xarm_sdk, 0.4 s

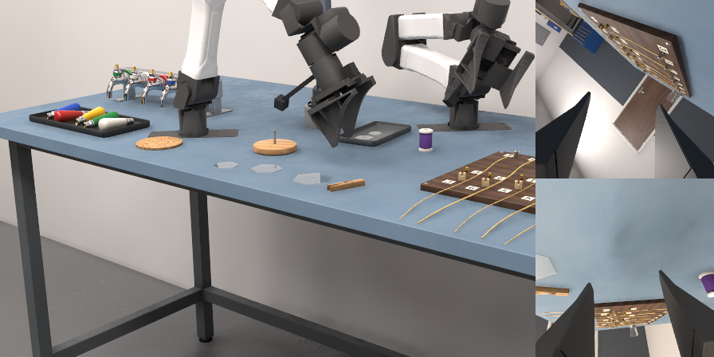R 331 8 53, 22 46 -86, -90 43 0, 75. L 268 304 110, 95 -3 -30, -10 91 -41, 75. Camera 1998 -108 461, -96 -1 -28, -1 100 -3
right.set_servo_cartesian([331.3, 7.8, 52.5, 179.9, 30.7, -115.5])
right.set_gripper_position(850)
left.set_servo_cartesian([268.5, 303.6, 110.1, -126.3, 59.4, -124.2])
left.set_gripper_position(850)

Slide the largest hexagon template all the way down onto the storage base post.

right.set_servo_cartesian([408.7, -24.0, 47.0, 179.6, 30.3, -125.8])
